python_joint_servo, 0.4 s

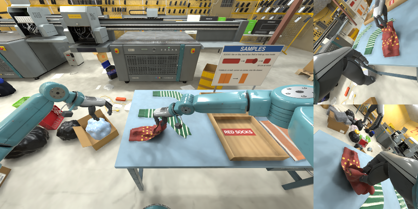R joints 94 27 -111 93 81 -26 8, 511 -13 909, 4 8 -100, 45 89 9, 3, tips 13 33 125, 21 49 125, 1 51 126. L joints 47 52 -30 100 75 -75 -19, 516 280 972, 0 0 -100, -68 73 0, 46, tips 15 -16 125, 21 -77 125, 5 -77 125. Torso joints 322. Base. Head 0 42. Camera 147 0 1384, 74 0 -67, 0 -100 0
right.servo_j([1.648, 0.470, -1.939, 1.619, 1.409, -0.459, 0.146])
right.gripper.move(0.003)
right.move_thumb(0.013, 0.033, 0.125)
right.move_index(0.021, 0.049, 0.125)
right.move_middle(0.001, 0.051, 0.126)
left.servo_j([0.819, 0.903, -0.528, 1.743, 1.313, -1.301, -0.327])
left.gripper.move(0.046)
left.move_thumb(0.015, -0.016, 0.125)
left.move_index(0.021, -0.077, 0.125)
left.move_middle(0.005, -0.077, 0.125)
torso.move(0.322)
base.move(0.000, 0.000, 0.000)
head.move(-0.001, 0.735)

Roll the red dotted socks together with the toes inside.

right.servo_j([1.649, 0.453, -1.938, 1.608, 1.419, -0.468, 0.135])
right.gripper.move(0.000)
right.move_thumb(0.020, 0.072, 0.106)
right.move_index(0.018, 0.024, 0.112)
right.move_middle(0.005, 0.037, 0.118)
left.servo_j([0.819, 0.903, -0.527, 1.742, 1.314, -1.300, -0.328])
head.move(0.001, 0.733)
